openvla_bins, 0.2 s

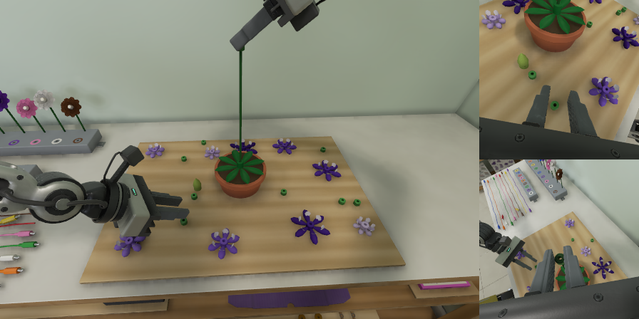R 3 -196 376, -71 35 61, 29 -64 71, 14. L -126 98 477, 62 23 75, 55 56 -62, 26. Base. Head -11 42. Camera 461, 0 -74 -67

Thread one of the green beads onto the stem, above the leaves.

128 135 135 128 128 128 28 128 128 128 128 128 128 61 128 128 128 128 128
